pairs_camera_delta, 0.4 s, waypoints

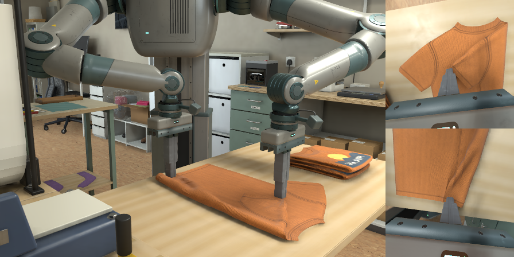R -63 126 1075, -1 97 23, -70 16 -70, 0. L 218 159 937, 0 97 23, -70 16 -70, 0. Base. Camera 388, 0 -97 -23

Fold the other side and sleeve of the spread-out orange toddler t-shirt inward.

R: position x=+39 y=-22 z=+31 rotation rx=+0.1 ry=+0.1 rz=+0.1 grip=+27 | L: position x=+37 y=-22 z=+27 rotation rx=-0.3 ry=-0.2 rz=+0.5 grip=+27 | base forward=+0 left=+0 turn_left=+0.0
